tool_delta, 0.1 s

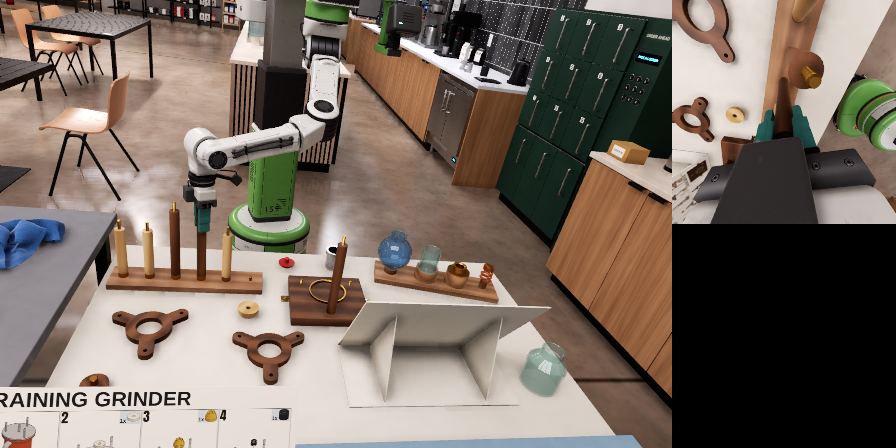R -275 622 1074, 0 100 0, -51 0 86, 25. Base. Camera 818, 7 47 88, 99 -15 0

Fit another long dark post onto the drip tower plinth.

R500500492500500500475 B500500500
